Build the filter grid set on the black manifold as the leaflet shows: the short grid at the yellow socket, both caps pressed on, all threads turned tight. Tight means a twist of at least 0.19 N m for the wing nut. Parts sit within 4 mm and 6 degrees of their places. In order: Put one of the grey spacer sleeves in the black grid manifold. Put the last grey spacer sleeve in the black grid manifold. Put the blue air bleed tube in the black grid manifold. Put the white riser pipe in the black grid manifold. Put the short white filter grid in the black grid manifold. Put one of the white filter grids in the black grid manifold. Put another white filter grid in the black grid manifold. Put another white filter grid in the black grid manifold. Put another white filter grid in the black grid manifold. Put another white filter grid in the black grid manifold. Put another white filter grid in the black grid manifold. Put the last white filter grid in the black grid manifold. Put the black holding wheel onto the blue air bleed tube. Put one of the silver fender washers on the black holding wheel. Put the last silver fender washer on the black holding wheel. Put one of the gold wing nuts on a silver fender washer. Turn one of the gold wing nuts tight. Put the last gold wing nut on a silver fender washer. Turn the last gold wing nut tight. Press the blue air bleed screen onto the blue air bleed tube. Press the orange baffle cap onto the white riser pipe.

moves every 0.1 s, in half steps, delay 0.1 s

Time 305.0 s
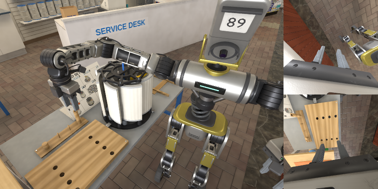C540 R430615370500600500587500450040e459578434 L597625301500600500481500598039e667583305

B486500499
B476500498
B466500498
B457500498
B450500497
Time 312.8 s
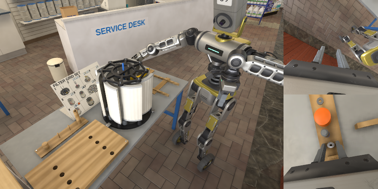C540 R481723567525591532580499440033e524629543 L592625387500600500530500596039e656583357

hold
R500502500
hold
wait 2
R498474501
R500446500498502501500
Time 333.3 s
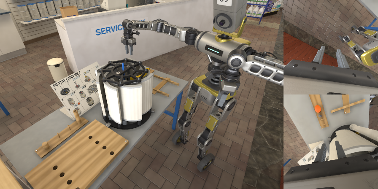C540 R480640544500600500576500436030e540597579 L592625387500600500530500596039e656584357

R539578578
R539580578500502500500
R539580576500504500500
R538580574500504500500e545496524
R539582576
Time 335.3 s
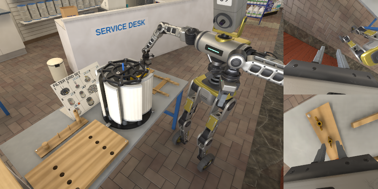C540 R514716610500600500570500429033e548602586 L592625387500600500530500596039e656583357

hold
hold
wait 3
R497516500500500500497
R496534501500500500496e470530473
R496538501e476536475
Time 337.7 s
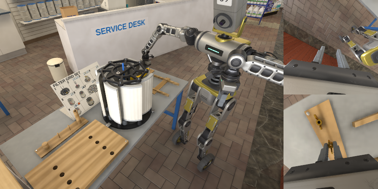C540 R513716608500600500572500430017e548602586 L592625387500600500530500596039e656583357

R468410441500470500500
R462408429500466500500
R464414425500464500500
R462416426500464500500
R462414423499464498500
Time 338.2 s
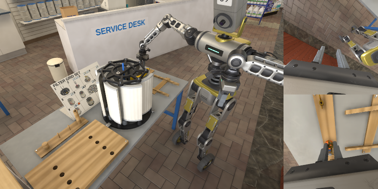C540 R505693592500600500587500452017e558590591 L592625387500600500530500596039e656583357

R462416423499464498500
R464418425500464500500
R468428431498468501500
R475444446497476500500
R479454456499480498500
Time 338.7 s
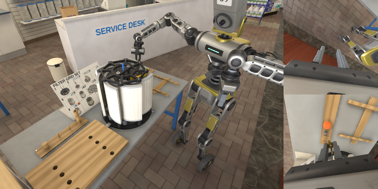C540 R496672574499600501598501480017e559587591 L592625387500600500530500596039e656583357

R479456458500482500500
R474446449500478500500
R468432434500470500500
R464424425500466500500
R461422422500464500500
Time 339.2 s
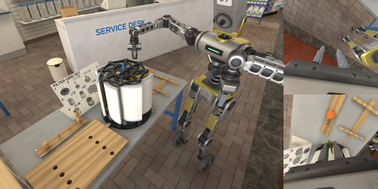C540 R488655558500600500600501506017e553592588 L592625387500600500530500596039e656583357

R460422420500464500500
R460424420500466500500e426530441
R462432419500466500500e426516431
R463440418500466500500
R468454427500472500500
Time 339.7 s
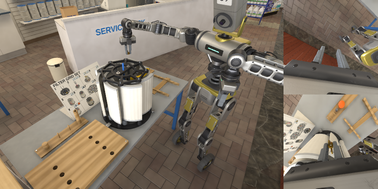C540 R478635538500600499594501535017e534600574 L592625387500600500530500596039e656583357

R475472444501478502500e462488449
R479486446501480502500e472480456 Le500500500
R474488429500476500500e469474446 Le500500500
R467492410500470500500e465470426
R464496395500466500500e467474412
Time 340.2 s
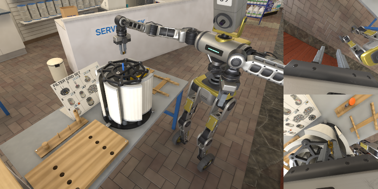C540 R469625517500600500580500560017e523597557 L592625387500600500530500596039e656583358

R466500388498464501500e467478400
R469502386500462503500
R478506394500464503500
R490506413498472501500
R498506431500476500500
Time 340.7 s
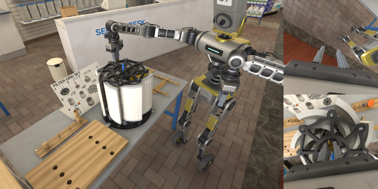C540 R461625487500600500555500583017e515591530 L592625387500600500530500596039e656583357

R507506440500478500500
R512508449500482500500
R511512462500486500500
R508512477498492501500
R503506490
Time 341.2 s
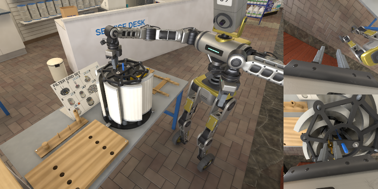C540 R462627471500600500538500592017e515590517 L592625387500600500530500596039e656583357

hold
hold
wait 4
R502500499
R506502498502500499500
R509504498
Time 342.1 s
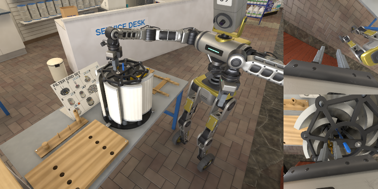C540 R463628470500600499537501593017e515591517 L592625387500600500530500596039e656583357

R509504498
R509504498
R509504498
R506506498
R503510498
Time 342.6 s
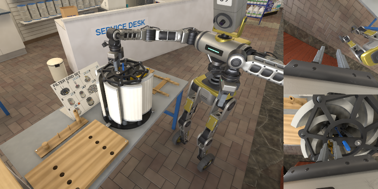C540 R465629470500600500537500593017e515592518 L592625387500600500530500596039e656583357

R502510499
R500510500
R500510500
R500512500
R500508500
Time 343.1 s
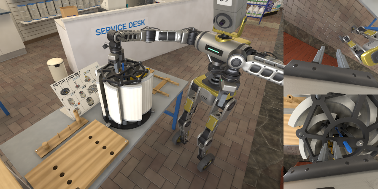C540 R466632469500600500537500593017e515594519 L592625387500600500530500596039e656583357

R500504500
R500500500
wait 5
R500500500500526500500
R499500498500556500500
R499500498499578498500
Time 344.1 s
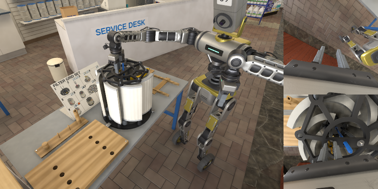C540 R466633469500600500545500589017e515594519 L592625387500600500530500596039e656583357

R499500498499592498500
R499500498500600500500
R499500498500600500500
R499500498500596500500
R499500498500590500500
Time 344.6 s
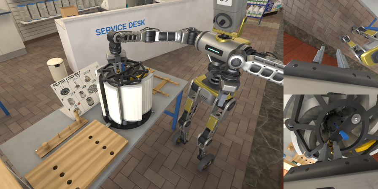C540 R465633469501600499594500533017e515594519 L592625387500600500530500596039e656583357

R500500500500576500500
R500500500500558500513
R500500500500532500500
hold
hold
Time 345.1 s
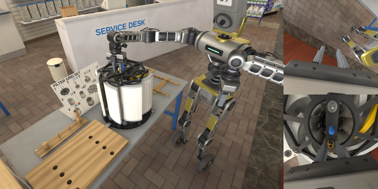C540 R465633469500600499593500463030e515595519 L592625387500600500530500596039e656583357

R500500500500500500515
R504494499
R510488497500500500515
R518486497
R523488500
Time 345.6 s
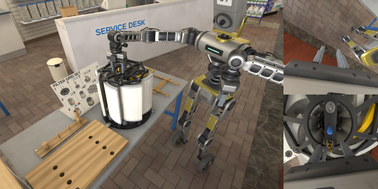C540 R466632469500600499593500463060e515595520 L592625387500600500530500596039e656583357

R527492512
R530498520
R534500509e500496533
R537502492e499490516
R532500476e500500497
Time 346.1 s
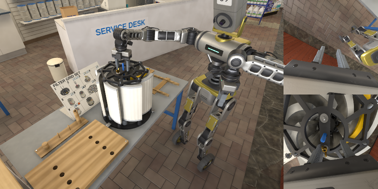C540 R474630471499600499593500463061e515595528 L592625387500600500530500596039e656583357

R525500464e499502478
R508500457
R489500458
R473500468
R461500482
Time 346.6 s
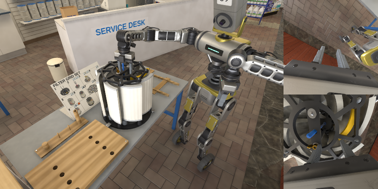C540 R478630464500600500593500462060e515594522 L592625387500600500530500596039e656583357

R460500503
R463500520
R472500533
R488502541
R507502542
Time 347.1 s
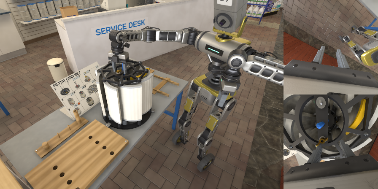C540 R469630464500600499593499463059e515592517 L592625387500600500530500596039e656583357

R522502539
R534500522
R541500502
R538500484
R530500470
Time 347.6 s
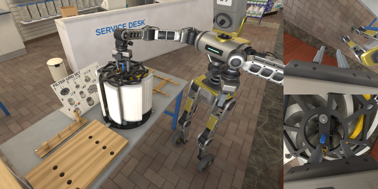C540 R475630471499600499593500463061e515595529 L592625387500600500530500596039e656583357

R514500459
R498500457
R480500463
R467500472
R461500492
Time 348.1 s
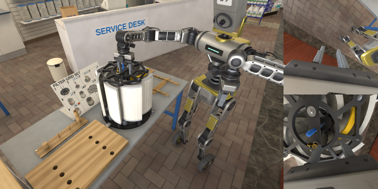C540 R477630462500600500593500462060e515594521 L592625387500600500530500596039e656583357

R461500512
R468500527
R479502538
R498502544
R516500541
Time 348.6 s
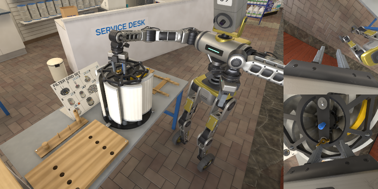C540 R469630465500600499593499463059e515593518 L592625387500600500530500596039e656583357

R530500530
R540500513
R540502493502500499500
R535502476
R524500465
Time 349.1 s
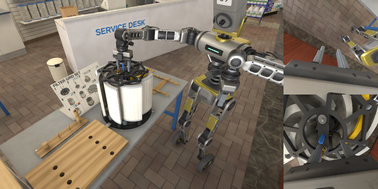C540 R475631471499600499593500463061e515595529 L592625387500600500530500596039e656583357

R509498458
R490500460
R475500466
R462500483
R458500501
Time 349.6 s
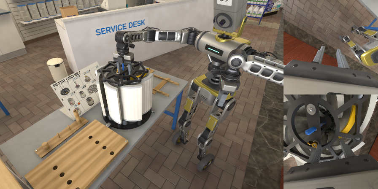C540 R477631462500600500593500463060e515594519 L592625387500600500530500596039e656583357

R464500519
R471500532
R488502541
R507502542
R525502536
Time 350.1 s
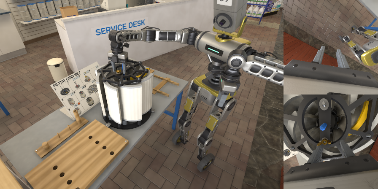C540 R468631466500600499593500463060e515593519 L592625387500600500530500596039e656583357

R537500522
R540500503
R538500484
R530500470
R519500458
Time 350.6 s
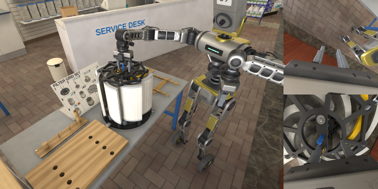C540 R476631470499600500593500463061e515595529 L592625387500600500530500596039e656583357

R498500457
R481500462
R471500474
R466500488
R470500500
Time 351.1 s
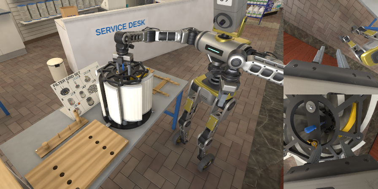C540 R475631461500600500593499463060e515594519 L592625387500600500530500596039e656583357

R478500507
R485500506
hold
hold
hold
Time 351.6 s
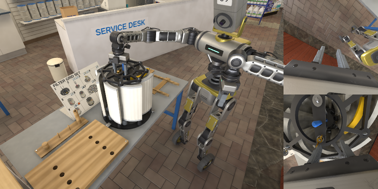C540 R470631461501600499593499463059e515593516 L592625387500600500530500596039e656583357

R492500506
R488500511
R488500514
R492500516
R493500518
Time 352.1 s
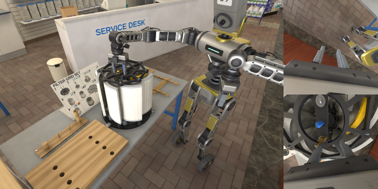C540 R469631463500600499593499463059e515593516 L592625387500600500530500596039e656583357

R494500519
R494502522
R495502524
R496502528
R497502530
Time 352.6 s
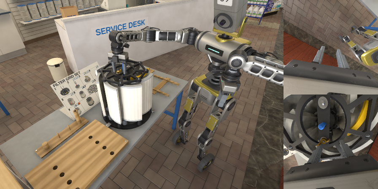C540 R469631464500600498594499465058e515593519 L592625387500600500530500596039e657583357

R497502530
hold
R496502528 L499498506
L501498504
hold
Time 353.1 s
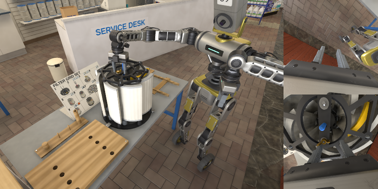C540 R469631465500600497594499466059e515593520 L592625387500600500530500596039e656583357

hold
hold
R498500511
R500496500
R500474497
R501452504
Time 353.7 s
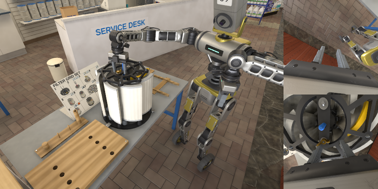C540 R469631464500600498594499465060e515593518 L592625387500600500530500595039e656583357

R509448528
R513464548
R511482552500504500500e500486557
R512490553502504499497e504484559
R520494567502504499500e509488576 L500500500
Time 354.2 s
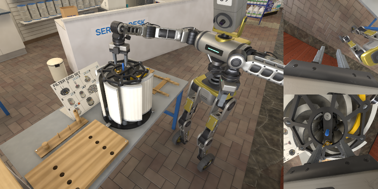C540 R471621471500600499593500463060e515588526 L592625387500600500530500595039e656583357

R527498582e516496595
R533506600500504500500e522502603
R537512610500506500497
R537516612500506497500
R537518612500506497500
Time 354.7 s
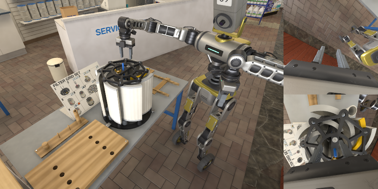C540 R478621494499600500591501459054e521588552 L592625387500600500530500596039e656584357

R537526612502506499500
R537532612502506499497
R534538609500506500500
R534544605500506500500
R534552602502506499500
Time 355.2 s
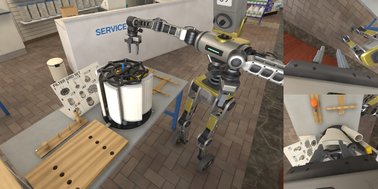C540 R489629528499600500588500453051e538595577 L592625387500600500530500596039e656584357

R533556600502506499496
R530558600500506500500
R532560599500506500500
R532564596e574508529
R531566594500504500496e570508523
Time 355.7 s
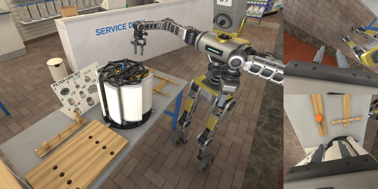C540 R498645556500600500585500448047e560598592 L592625387500600500530500596039e656584357

R531568594500506500500e563508518
R532570593500506500500
R531572592500506500500
R532572589502504499496
R529576586500504500500e525508504
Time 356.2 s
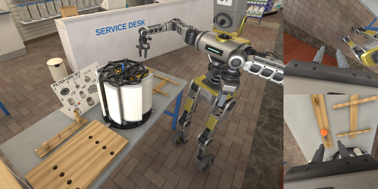C540 R506663579500600499583500444043e577600597 L592625387500600500530500596039e656583357

R529578586501504502500e524514502
R530580583501504502500e513518500
R530582580500504500496e502518499
R530584580e493526498
R529582578501502502500e485530496
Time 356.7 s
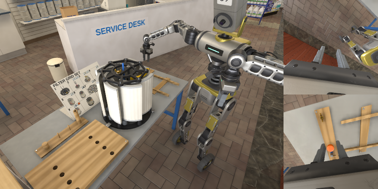C540 R515685603500600500581500441035e581603597 L592625387500600500530500596039e656583357

R526576571501504502500e482534493
R521568562e480540490
R516556545e480538490
R511544532e489540488
R506542518e502562483
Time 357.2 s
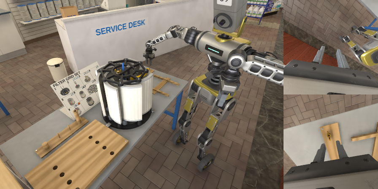C540 R522706623500600500580500440035e576613595 L592625387500600500530500596039e656583357

R503544508502502499500e505572476
R502528499e505544484
R500508497
hold
hold
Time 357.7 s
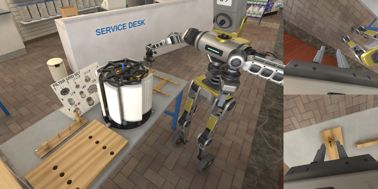C540 R523716626500600500579500439035e576626591 L592625387500600500530500596039e656583357

hold
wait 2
R496518501498496501495
R493536500498494501494
R494540499500496500500
R499532498
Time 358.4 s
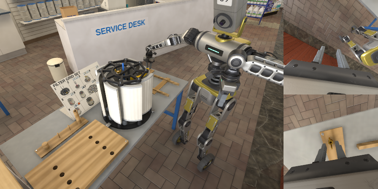C540 R522719626500600500581500441029e574630589 L592625387500600500530500596039e656583357

R502522499500498500500
R500512500
Re500510493
hold
hold
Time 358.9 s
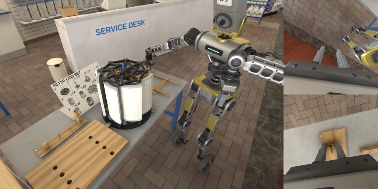C540 R522725625500600500582500442029e572636585 L592625387500600500530500596039e656583357

R500500500500500500471
hold
hold
hold
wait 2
R500474500
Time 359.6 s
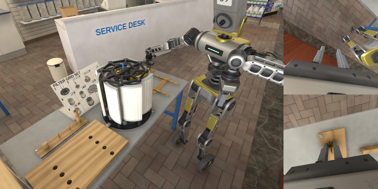C540 R522725625500600499582500442017e572637585 L592625387500600500530500596039e656583357

R499448498e536480521
R495432486500494500500e542476523
R490428467500486500500e542470523
R482426443500478500500e538468521
R476426425499470498500e528470517
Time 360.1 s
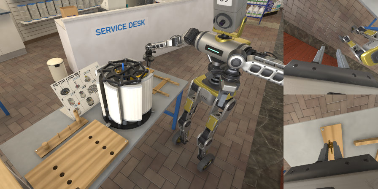C540 R521713623499600500584501445017e581631590 L592625387500600500530500596039e656583357

R473426418499466498500e515474514
R470426417500466500500e506474511
R472426416499466498500e496476508
R472424416497466500500e485478506
R471426414497466500500e479480506
